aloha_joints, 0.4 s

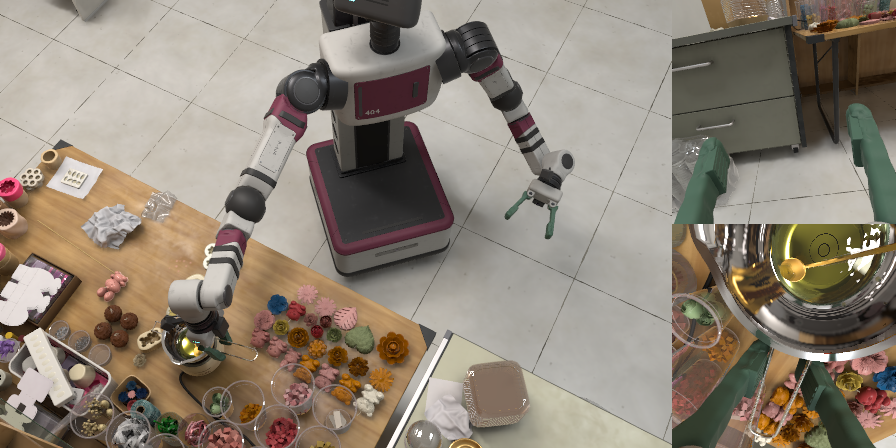R joints 55 50 42 43 -97 -77, 539 -523 619, 21 8 -97, -84 53 -14, 22. L joints -11 29 58 -42 69 -123, 371 307 459, 71 -70 -7, -70 -71 9, 100. Torso joints 404. Camera 1061 -321 2018, -47 8 -88, 26 97 -5
[-0.189, 0.502, 1.020, -0.730, 1.205, -2.149, 1.00, 0.961, 0.868, 0.725, 0.757, -1.695, -1.339, 0.22, 0.404]

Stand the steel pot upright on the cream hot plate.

[-0.190, 0.502, 1.021, -0.730, 1.205, -2.149, 1.00, 0.969, 0.867, 0.710, 0.751, -1.690, -1.348, 0.56, 0.404]
